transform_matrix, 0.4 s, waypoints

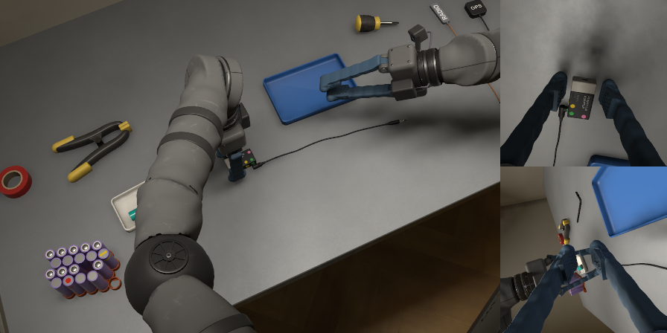R 504 -308 105, 76 51 -40, -32 -24 -92, 17. L 582 -106 25, 0 0 -100, 91 -42 0, 41. Camera 177 206 970, 35 -31 -89, -76 -64 -7
right matrix: 0.563 -0.321 0.762 0.504 -0.826 -0.239 0.510 -0.308 0.019 -0.916 -0.400 0.105; gripper: 0.017
left matrix: 0.418 0.909 -0.003 0.582 0.909 -0.418 0.003 -0.106 0.001 -0.004 -1.000 0.025; gripper: 0.041

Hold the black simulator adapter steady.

right matrix: 0.563 -0.321 0.762 0.504 -0.826 -0.240 0.510 -0.308 0.019 -0.916 -0.400 0.105; gripper: 0.018
left matrix: 0.417 0.909 -0.002 0.582 0.909 -0.417 0.003 -0.106 0.001 -0.003 -1.000 0.017
